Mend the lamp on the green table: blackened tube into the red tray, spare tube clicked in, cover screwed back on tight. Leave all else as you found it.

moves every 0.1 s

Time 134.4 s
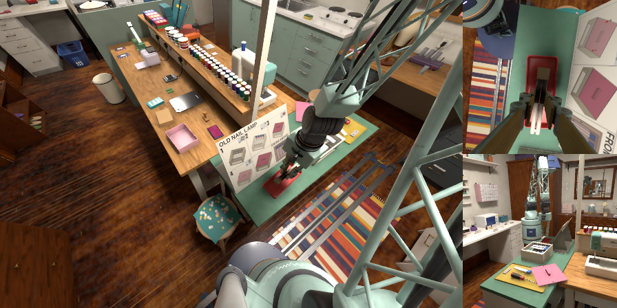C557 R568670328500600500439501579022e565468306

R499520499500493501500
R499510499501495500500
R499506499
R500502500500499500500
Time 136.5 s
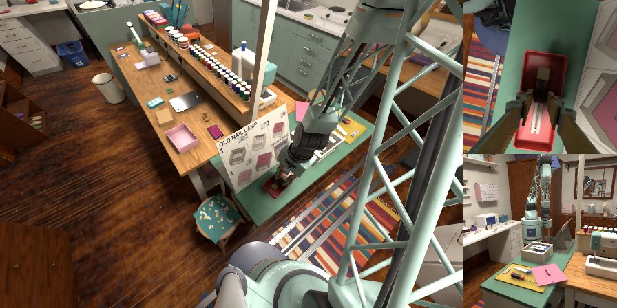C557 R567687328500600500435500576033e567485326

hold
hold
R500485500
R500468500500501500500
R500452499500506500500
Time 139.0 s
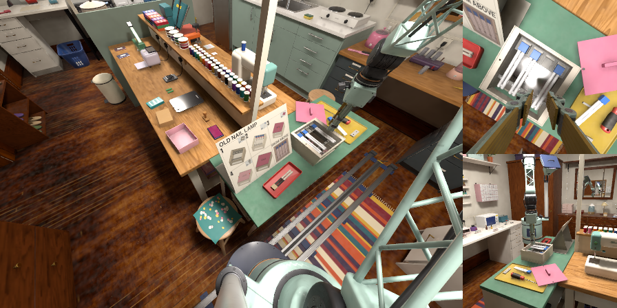C557 R638653393498600498553503585033e603487318

R544501539502516498500
R544502539502515498500
R544502540502515498500
R544502540502516498500
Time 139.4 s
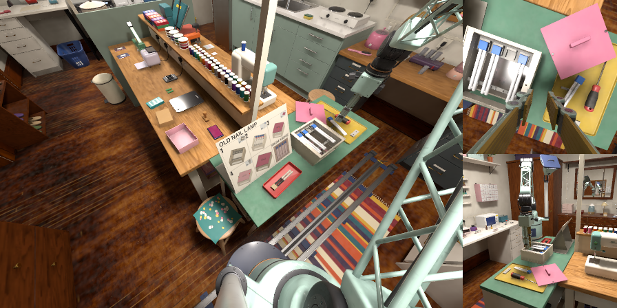C557 R656653410498600498571502571033e613500326

R543505539502516498500
R539516536502517498500
R534530531502517498500
R523539520502515498500
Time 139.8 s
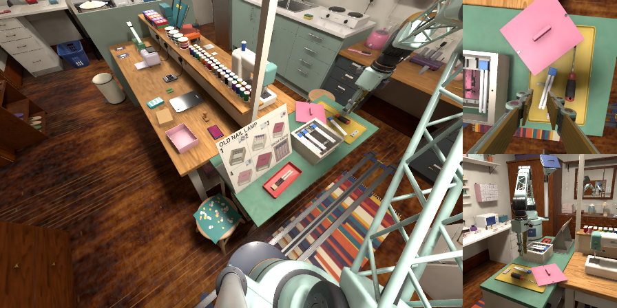C557 R672658424498600498585503552033e623518335

R511539509502512498500
R503531503502508498500
R501522502502505498500
R500513501
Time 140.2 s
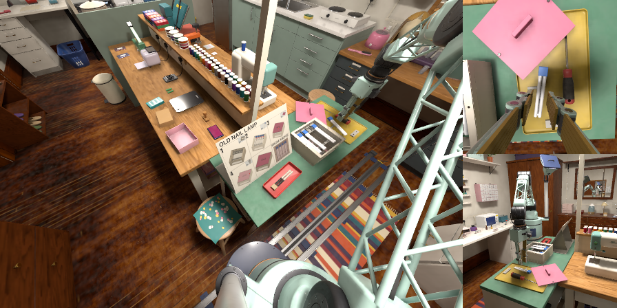C557 R675671427499600498592502540033e626527339

R500506500502501499500
R500503500501501499500
hold
R500500501
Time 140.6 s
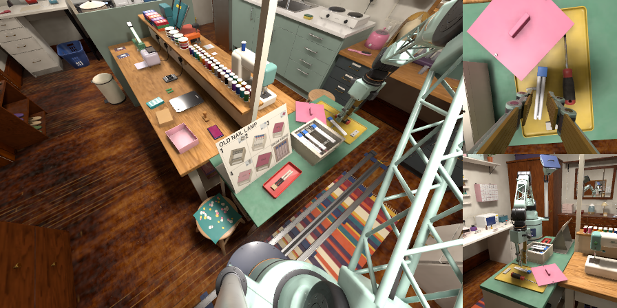C557 R675673427500600500592500539033e625527339

hold
hold
hold
R499506498506498499500
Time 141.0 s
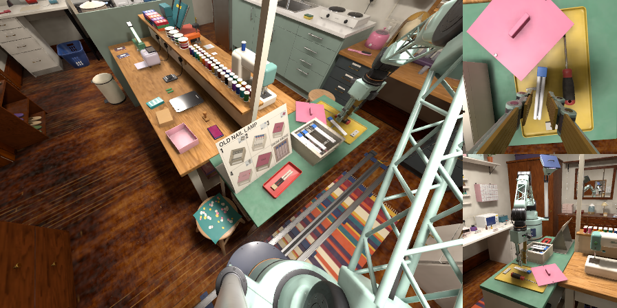C557 R675673427500600500592500539033e625527339

R499512497511496497500
R499519497510497497500
R500525500
R501525502
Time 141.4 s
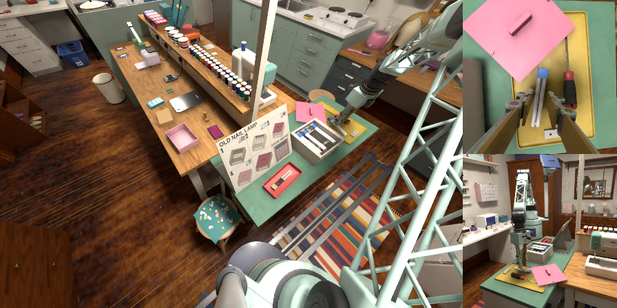C557 R675681426503599511590493542033e626523337

R501518502
R500509501
hold
hold
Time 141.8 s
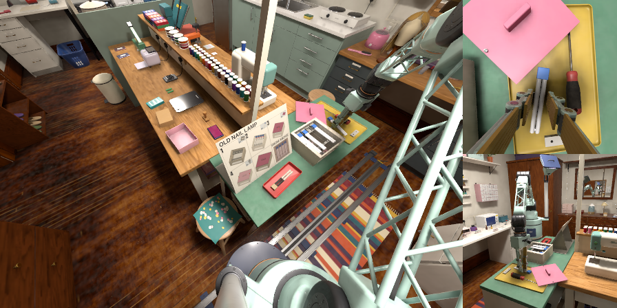C557 R675685427503599511590493542033e627527338

hold
hold
R500501500500500500483
hold
hold
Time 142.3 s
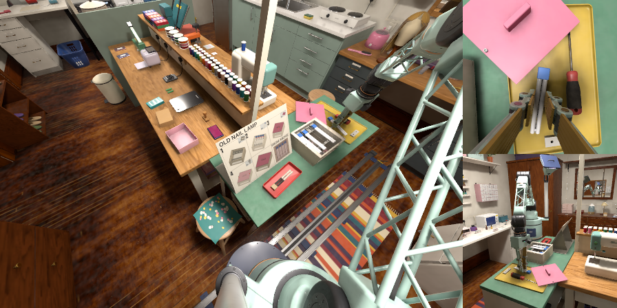C557 R675686427503599511590493542023e627527338

hold
hold
R500500500500500500492
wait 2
R500490500
R500479500
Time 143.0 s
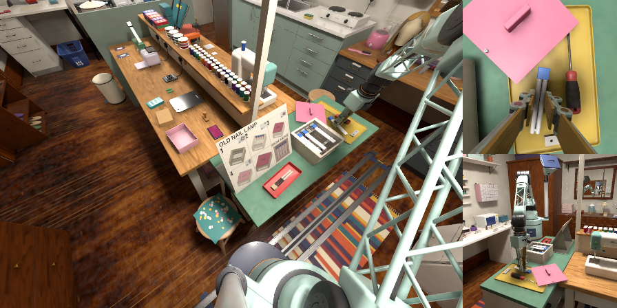C557 R675683427503599511590493542022e626526338

R500463500
R500455500
R499448499498499501500
R496449497498498501500
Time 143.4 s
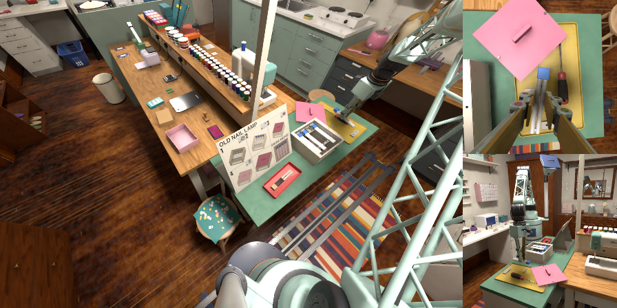C557 R675664426503599511590493543022e624516333

R484459489497497501500
R471470480497496501500
R461483474497496500500
R458493471496497501500
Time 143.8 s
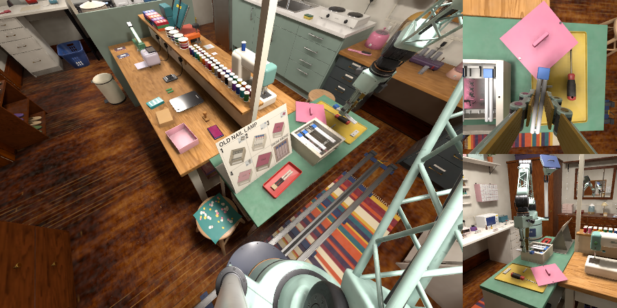C557 R662653418503600509588493547022e616502326

R457499470495497502500
R456501470495497502500
R456500470496496502500
R457500469496496502500
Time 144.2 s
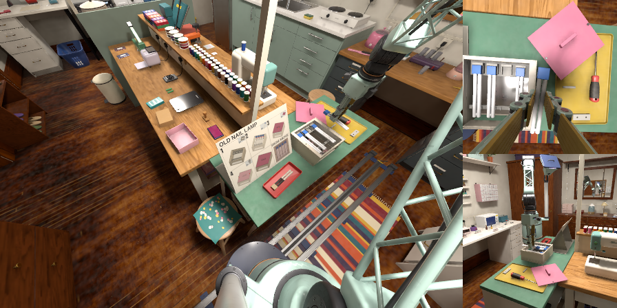C557 R644653405502600506585495552022e606491321

R457502469496497502500
R459506471496497502500
R468514478496497502500
R479521486496497502500
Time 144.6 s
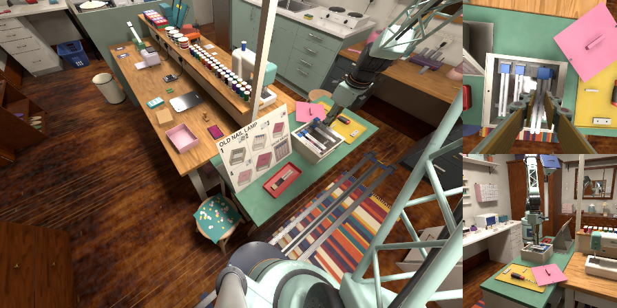C557 R630656395501600503583497556022e598485318

R488521492
R492515495498499501500
R495507496
R497505498500499500500
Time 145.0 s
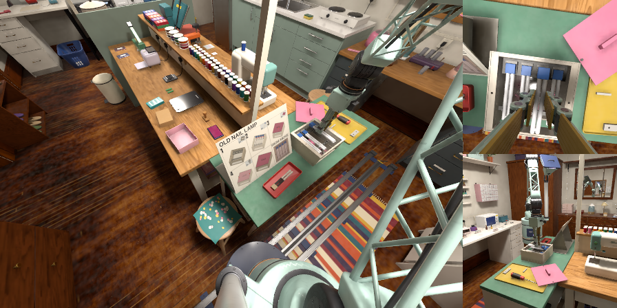C557 R626662393500600500582500557022e598488321

hold
hold
hold
hold
R501511499
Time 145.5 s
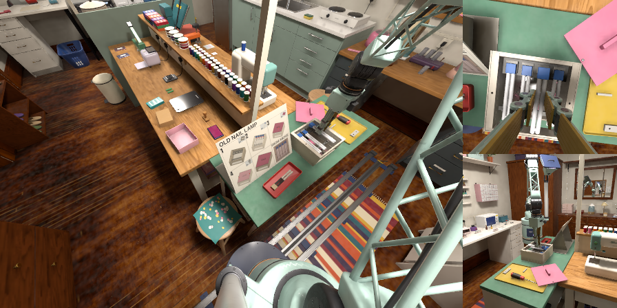C557 R626663393500600500582500558022e598488322

R501522499
R501524500
R500515500
R500509499
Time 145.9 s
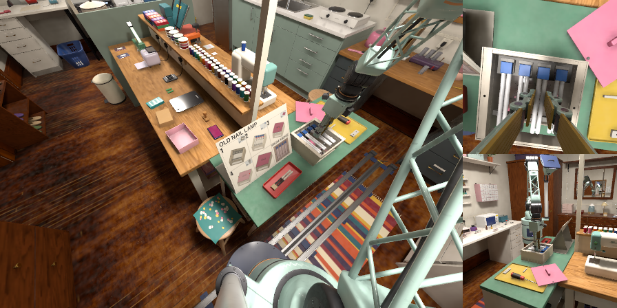C557 R627671392500600500582500558022e600493326

R500509500
R500508499
R500509500
R500511499
